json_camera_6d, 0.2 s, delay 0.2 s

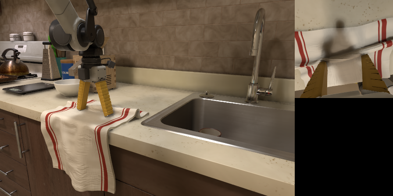R -186 53 736, -1 97 25, 85 14 -51, 106. Camera 1152, 0 -97 -25
{"arm": {"position": [-0.186, 0.053, 0.736], "rotation": [0.529, -0.210, 0.822, 0.849, 0.138, -0.510], "gripper": 0.106}}

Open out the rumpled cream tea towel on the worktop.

{"arm": {"position": [-0.156, 0.042, 0.783], "rotation": [0.529, -0.218, 0.820, 0.849, 0.141, -0.509], "gripper": 0.106}}
